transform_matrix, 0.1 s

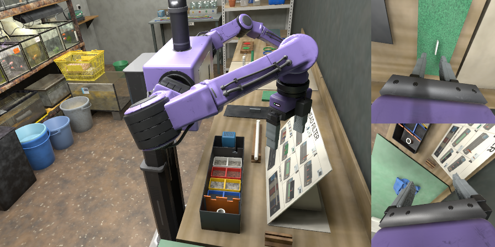R 403 -314 377, 0 0 -100, 64 76 0, 94. L 479 617 81, 0 0 -100, 8 100 0, 34. Base. Camera 340 -915 791, -27 80 -53, 96 26 -10
right matrix: -0.764 0.645 -0.003 0.403 0.645 0.764 0.004 -0.314 0.004 0.001 -1.000 0.377; gripper: 0.094
left matrix: -0.997 0.075 -0.004 0.479 0.075 0.997 0.002 0.617 0.005 0.002 -1.000 0.081; gripper: 0.034
base: 0.000 0.000 0.000

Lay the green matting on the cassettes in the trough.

right matrix: -0.764 0.645 0.001 0.400 0.645 0.764 0.001 -0.311 0.000 0.002 -1.000 0.379
left matrix: -0.997 0.075 0.002 0.474 0.075 0.997 0.000 0.619 -0.002 0.000 -1.000 0.082
base: 0.000 0.000 0.002
